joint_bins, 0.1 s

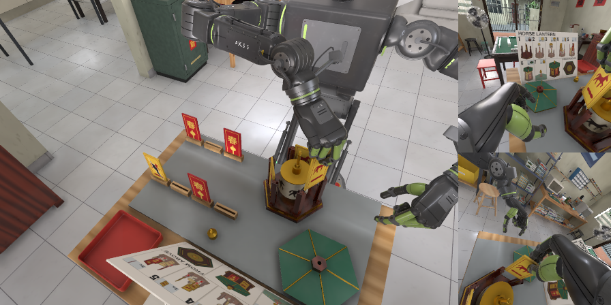R joints 109 13 -94 89 97 -51 19, 474 117 268, 3 6 -100, 49 87 6, 0, tips 16 40 125, 24 54 126, 7 54 126, -10 43 56, -22 41 51. L joints 26 76 -26 111 94 -46 35, 469 276 163, 0 -65 -76, -100 0 1, 34, tips 15 -13 124, 15 -80 125, 6 -44 74, -10 -40 66, -21 -39 60. Torso joints 408. Base. Camera 876 152 732, -53 -37 -76, -50 86 -8

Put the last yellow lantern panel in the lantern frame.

127 128 127 129 127 129 129 1 128 128 128 128 128 128 128 128 128 128 128 128 128 128 128 128 128 128 128 128 128 128 90 128 128 128 128 128 128 128 128 128 128 128 128 128 128 128 128 128 128 128
